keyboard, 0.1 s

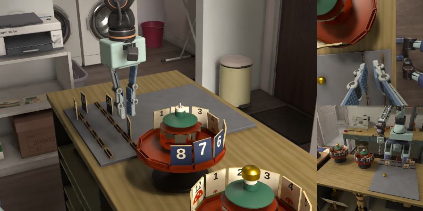R -94 441 986, -1 100 0, -81 -1 -58, 16. Base. Camera 582, -1 40 92, 100 3 0

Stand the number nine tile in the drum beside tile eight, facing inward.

> a1 f8 w18 e4
